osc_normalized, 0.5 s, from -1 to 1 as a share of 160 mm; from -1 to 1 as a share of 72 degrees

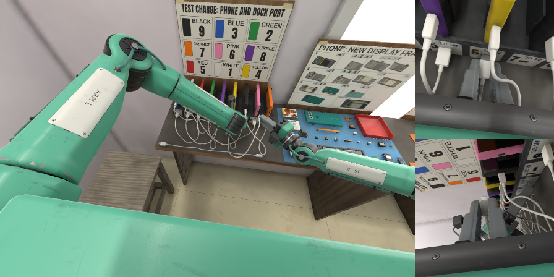R 629 -151 117, 72 70 0, 0 0 -100, 11. L 683 -32 32, 70 -1 -71, -1 -100 0, 15. Base. Camera 129 8 629, 58 8 -81, 14 -99 0

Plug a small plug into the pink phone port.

[-0.002, 0.001, 0.001, 0.000, 0.000, 0.000, 1.00, 0.073, 0.008, 0.005, 0.001, 0.003, 0.000, 1.00, 0.000, 0.000, 0.000]
